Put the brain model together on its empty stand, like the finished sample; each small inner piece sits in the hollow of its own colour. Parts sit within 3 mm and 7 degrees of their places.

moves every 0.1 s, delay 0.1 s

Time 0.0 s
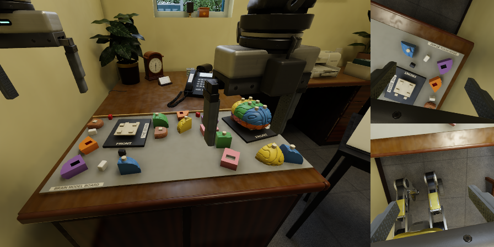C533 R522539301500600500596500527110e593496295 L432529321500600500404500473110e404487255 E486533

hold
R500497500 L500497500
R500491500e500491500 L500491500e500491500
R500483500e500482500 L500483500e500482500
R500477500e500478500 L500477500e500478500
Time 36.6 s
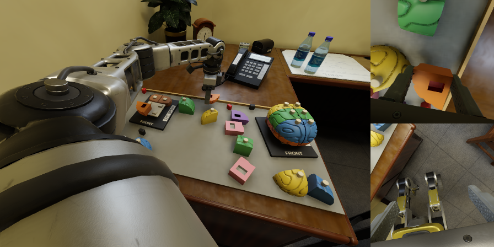C545 R576534236500600500560500420110e596492168 L519603395500600500517500599057e463542349 E554545

L443480478499504501500
L440488476499504500500
L439495476499504500500
L439501476499504500500
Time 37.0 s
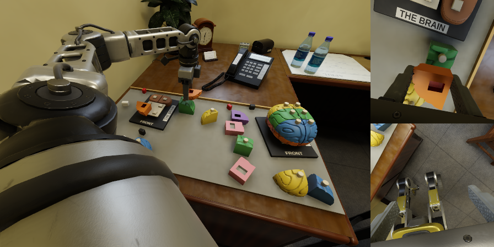C545 R576534236500600500560500420110e596492168 L496593385500600501522499597057e436534343 E554545

L441505477499504501500
L448510480499504501500
L458514484499503500500e474486475
L473516489
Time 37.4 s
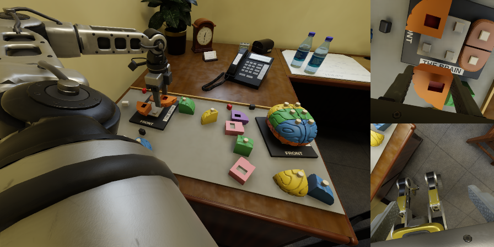C545 R576534236500600500560500420110e596492168 L471595375500600500528500596057e417524330 E554545

L486514495500501500500
L494509498
hold
hold
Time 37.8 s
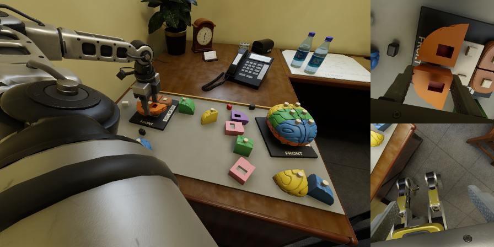C545 R576534236500600500560500420110e596492168 L463601371500600500530500595057e413522325 E554545

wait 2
L498501501
L496502501
L496503501
L498503501
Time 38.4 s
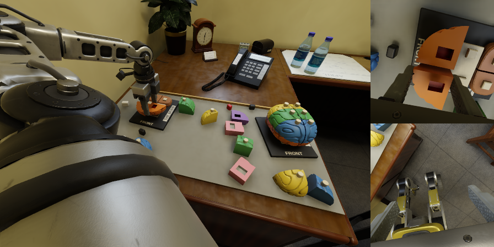C545 R576534236500600500560500420110e596492168 L462601372500600500530500595057e413522325 E554545

L499504501
L500505500
L500505499
L500504499
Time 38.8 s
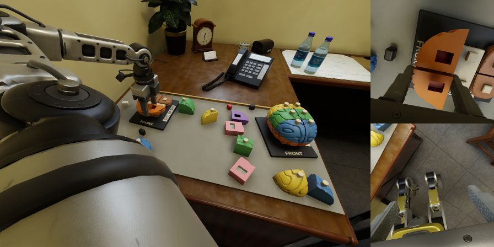C545 R576534236500600500560500420110e596492168 L461603372500600500530500595057e413522325 E554545

hold
hold
L500501499500500500510
L500501499500500500507
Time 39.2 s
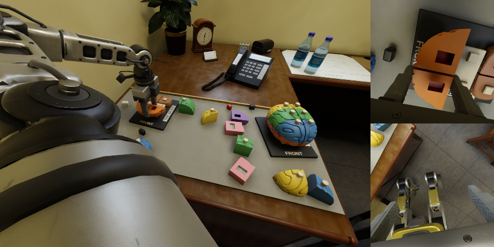C545 R576534236500600500560500420110e596492168 L461604372500600500530500595057e413522325 E554545

hold
hold
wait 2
L501487501
L506475500500503500500
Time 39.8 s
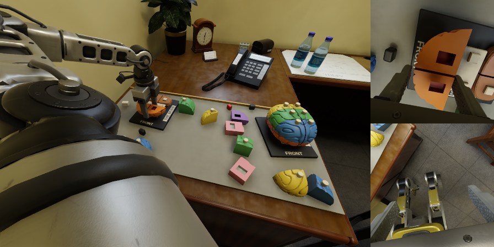C545 R576534236500600500560500420110e596492168 L461604372500600500530500595064e413522325 E554545

L524472499500511500500
L544475499500519500500
L557482499500525500500
L562488498500527500511
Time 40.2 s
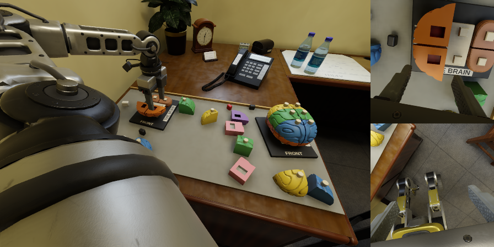C545 R576534236500600500560500420110e596492168 L472593372500600500545500589064e416524328 E554545

L563492498500528500500
L564495498500529500500
L564498498500529500500
L565501498500528500500e556515520
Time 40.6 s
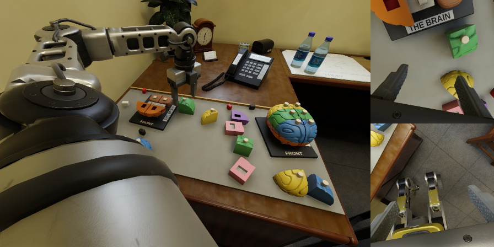C545 R576534236500600500560500420110e596492168 L499589371500600500578500562075e434533342 E554545

L564504498500528500500e558511515
L564505498501528500500e560509510
L563509498501528500500
L560512498500527499500
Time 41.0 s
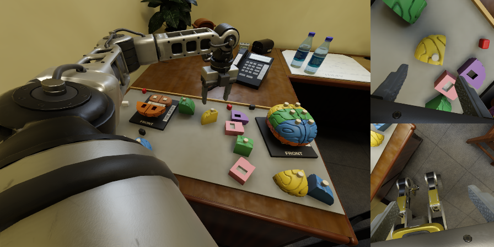C545 R576534236500600500560500420110e596492168 L528590371499600500597501524075e460539349 E554545

L551516498500523499500
L540519499501517499500
L525519500501510499500
L511516500500505499500
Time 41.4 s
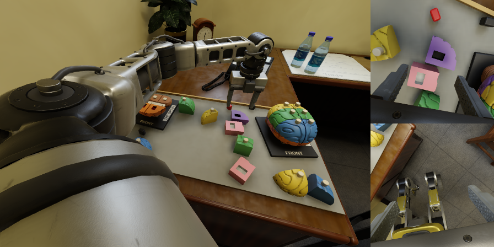C545 R576534236500600500560500420110e596492168 L551596371500600500599500489075e482542348 E554545

L503510501
hold
hold
hold
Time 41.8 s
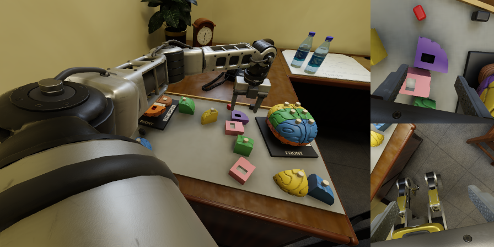C545 R576534236500600500560500420110e596492168 L554600371500600500599500484075e486544347 E554545

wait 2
L500501500
L500509500
L500518500
L500523500500501501500
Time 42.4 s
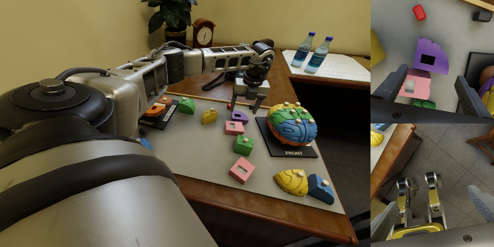C545 R576534236500600500560500420110e596492168 L554603371500600500599499484075e485544347 E554545

L500523500
L500518500
L499513500
L500506500
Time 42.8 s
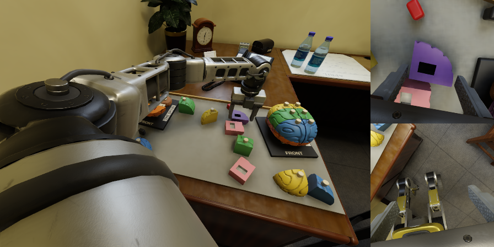C545 R576534236500600500560500420110e596492168 L554612371499600500599500483075e487548346 E554545

hold
hold
L500500500500500499460
L500500500500500499460
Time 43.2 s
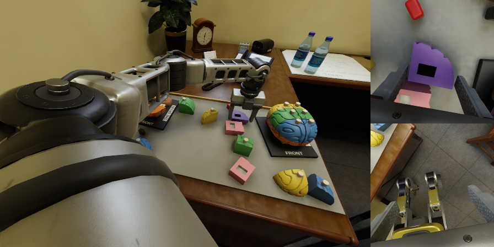C545 R576534236500600500560500420110e596492168 L554613371500600500599500483073e487549346 E554545

L500500500500500500490
L500500500500500500490
L500500500500500500490
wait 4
L499488500
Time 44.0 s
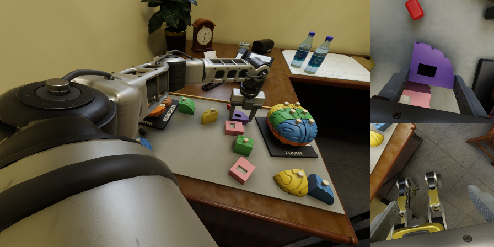C545 R576534236500600500560500420110e596492168 L554613371500600500599500483067e487549346 E554545

L496474501
L484463505
L470459509500501500500
L457465513500502500500
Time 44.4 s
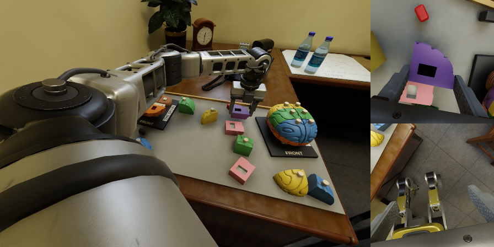C545 R576534236500600500560500420110e596492168 L551603372500600500599500483067e482545348 E554545

L449474515500503501500
L445482517499503501500
L444488518499503500500
L443494517500503500500
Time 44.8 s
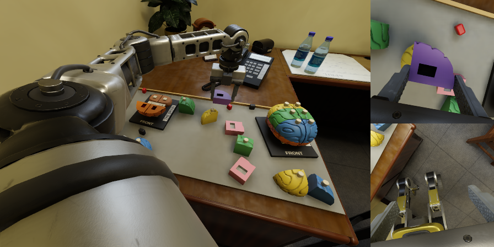C545 R576534236500600500560500420110e596492168 L529591378500600500598500480067e463539350 E554545

L442498517500503500500
L442501518500503500500
L443504518500503500500
L444508517500503501500
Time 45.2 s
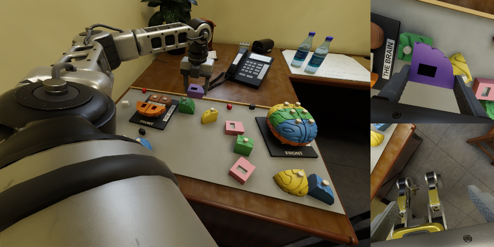C545 R576534236500600500560500420110e596492168 L504589385501600500597499475067e443535346 E554545

L446512516500503501500
L454515514
L464517511500501500500
L478516507
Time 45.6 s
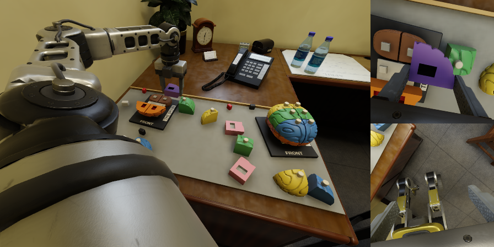C545 R576534236500600500560500420110e596492168 L481594391500600500596500471067e430532340 E554545

L489514503
L496508501
hold
hold
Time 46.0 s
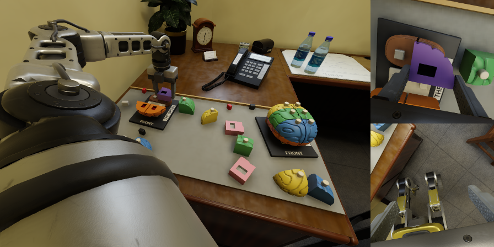C545 R576534236500600500560500420110e596492168 L474600393500600500596500470067e428531339 E554545

hold
L500502500
L500504500
L501505500
L501505500
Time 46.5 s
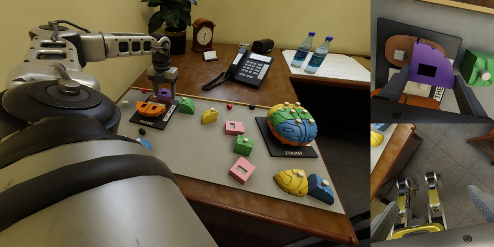C545 R576534236500600500560500420110e596492168 L474601393500600500596500471067e428532339 E554545

L500505500
L500504500
hold
hold
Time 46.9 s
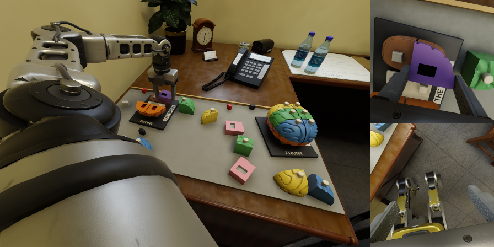C545 R576534236500600500560500420110e596492168 L474603393500600500596500471067e429532339 E554545

hold
L500501500500500500510
L500501500500500500509
hold
hold
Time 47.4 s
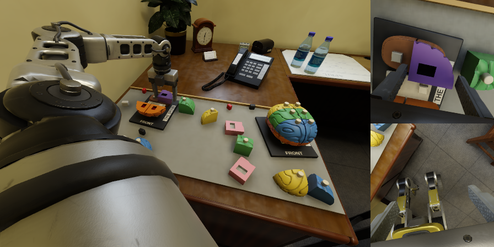C545 R576534236500600500560500420110e596492168 L474603393500600500596500471076e429532339 E554545

hold
hold
L500489500
L497478498500502500500
L485475488500507500500
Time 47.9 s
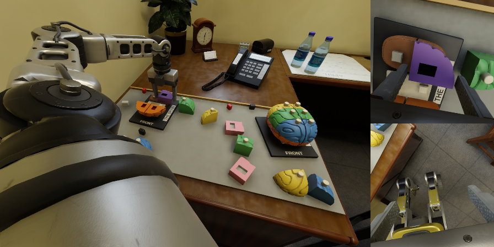C545 R576534236500600500560500420110e596492168 L474602393500600500596500471076e429532339 E554545

L471478478500512500500
L461483471500517500500
L457489467499519500493e464480465
L455494465499520500500e466482461
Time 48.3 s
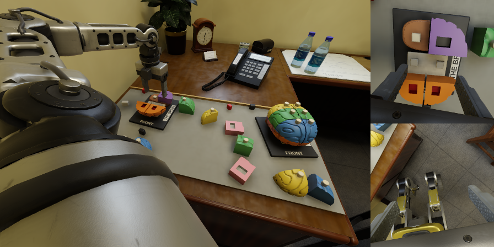C545 R576534236500600500560500420110e596492168 L463592385500600501589500455076e417524330 E554545

L454498465500521500500e469481457
L454501464500520500500e473482455
L455503465499520500500e478488457
L456507466499520500500e481491456
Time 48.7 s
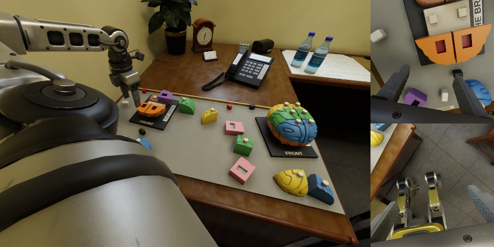C545 R576534236500600500560500420110e596492168 L443591368500600501571500430069e404516311 E554545

L458510468500519500500e486494460
L465513473500515500500
L473515479499512501500
L484515488499507501500
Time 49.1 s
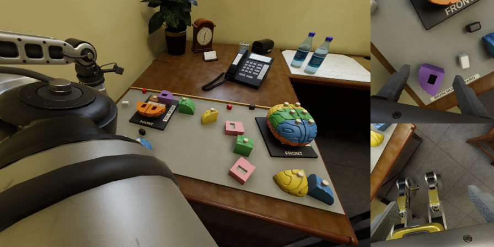C545 R576534236500600500560500420110e596492168 L426595354500600501549500413069e398513294 E554545

L492512495500503500500
L497507498
L499502499
hold
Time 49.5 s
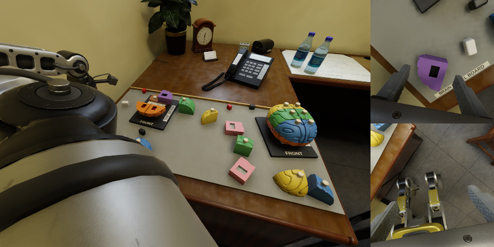C545 R576534236500600500560500420110e596492168 L421601351500600500543500410069e397513291 E554545

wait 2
L500501500
L501509501
L501518501
L501522501e500510508
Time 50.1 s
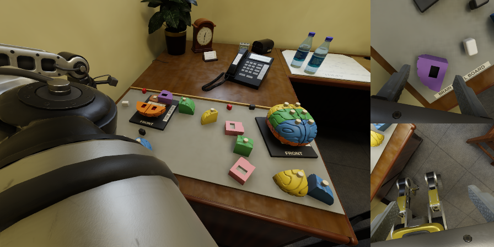C545 R576534236500600500560500420110e596492168 L421602351500600500543500410069e397514292 E554545

L500522500
L500518500
L500513500
L500506500
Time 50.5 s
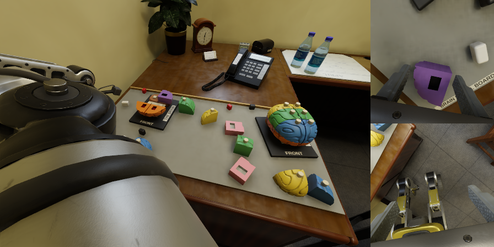C545 R576534236500600500560500420110e596492168 L422611351500600500543500410069e397517295 E554545

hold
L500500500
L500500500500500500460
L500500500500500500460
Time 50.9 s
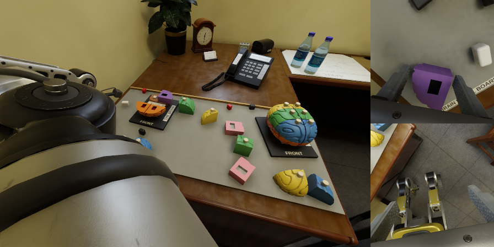C545 R576534236500600500560500420110e596492168 L422613351500600500543500410069e397518296 E554545

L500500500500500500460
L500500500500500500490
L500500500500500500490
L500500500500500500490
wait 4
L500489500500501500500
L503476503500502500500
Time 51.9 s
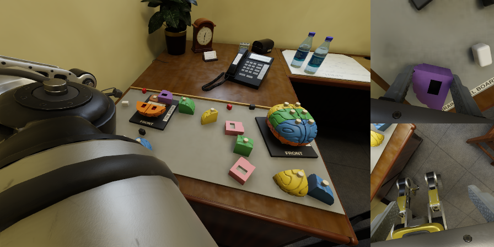C545 R576534236500600500560500420110e596492168 L422612351500600500543500410057e397518296 E554545

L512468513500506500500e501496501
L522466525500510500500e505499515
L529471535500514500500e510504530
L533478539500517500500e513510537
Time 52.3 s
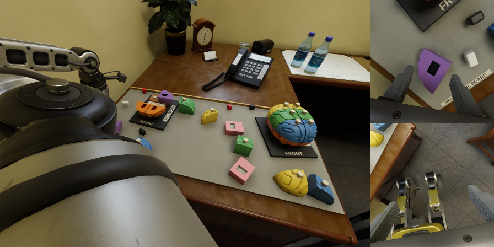C545 R576534236500600500560500420110e596492168 L428599359500600500532500405058e398515297 E554545

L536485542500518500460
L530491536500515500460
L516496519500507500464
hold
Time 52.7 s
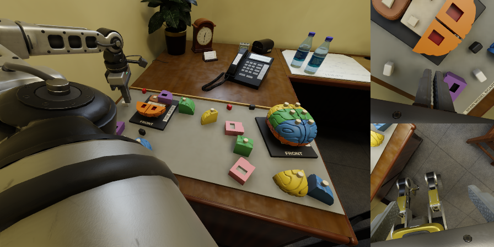C545 R576534236500600500560500420110e596492168 L441593375500600500509500400000e405520314 E554545

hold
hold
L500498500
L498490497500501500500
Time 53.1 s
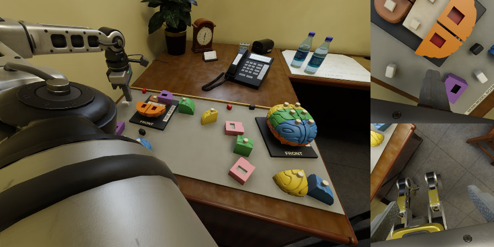C545 R576534236500600500560500420110e596492168 L441593375500600500509500400000e405520315 E554545

L495483491500504500540
L486490474500510500540
L477503460500516500540
L478519461500516500529e485497465
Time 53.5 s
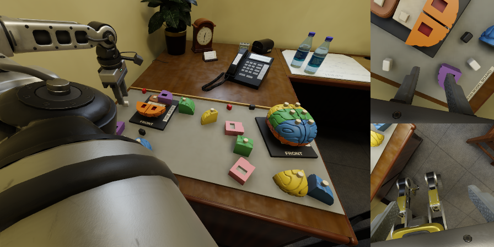C545 R576534236500600500560500420110e596492168 L437588367500600500498500400052e402518309 E554545

L484529471500512500500
L491527484500506500500
L496519493499502500500
L499510498
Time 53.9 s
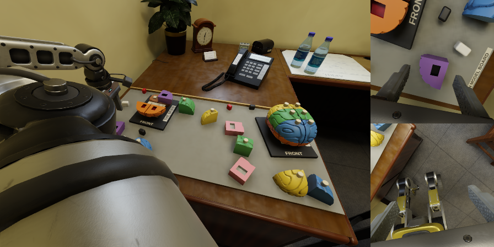C545 R576534236500600500560500420110e596492168 L431599356500600500483500401069e398517298 E554545

L500504500500500500500
hold
hold
L500509500
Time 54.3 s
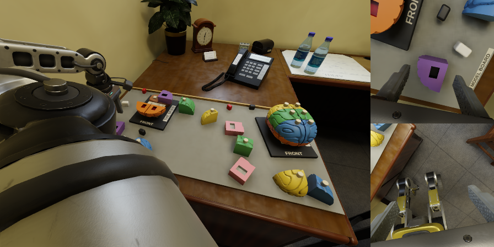C545 R576534236500600500560500420110e596492168 L431601356500600500483500401069e398517299 E554545

L499518500
L500522500
L500522500e502507508
L500518500e502507507
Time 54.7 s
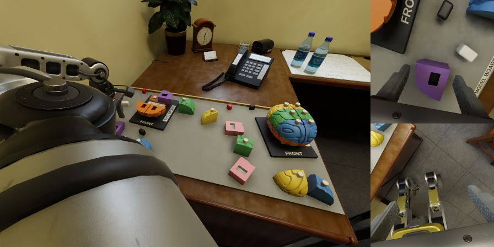C545 R576534236500600500560500420110e596492168 L431609356500600500483500401069e399518301 E554545

L500512500e501504504
L500506500
hold
hold
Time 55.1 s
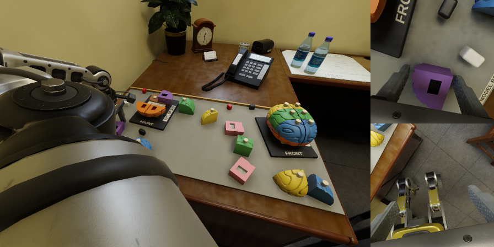C545 R576534236500600500560500420110e596492168 L431613356500600500483500401069e399520303 E554545

L500500500500500500460
L500500500500500500460
L500500500500500500490
L500500500500500500490
L500500500500500500490
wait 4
L500488501
